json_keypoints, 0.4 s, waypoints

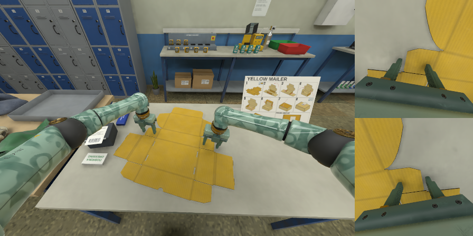R 555 -135 795, 1 7 -100, -18 -98 -8, 59. L 618 216 795, -1 -8 -100, -18 -98 8, 60. Base. Head 5 43. Camera 171 7 1323, 73 7 -68, 9 -100 0
{"right": {"points": [553.5, -144.1, 914.6, 562.1, -96.3, 798.0, 548.0, -174.1, 792.0]}, "left": {"points": [619.1, 225.3, 914.8, 610.6, 176.6, 798.3, 625.0, 255.2, 792.0]}, "base": [0.0, 0.0, 0.000], "head": [0.092, 0.742]}

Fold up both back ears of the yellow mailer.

{"right": {"points": [555.7, -135.0, 910.7, 564.0, -85.7, 794.7, 549.9, -162.9, 787.7]}, "left": {"points": [617.7, 216.0, 910.9, 608.7, 166.2, 794.9, 623.1, 244.6, 787.8]}}
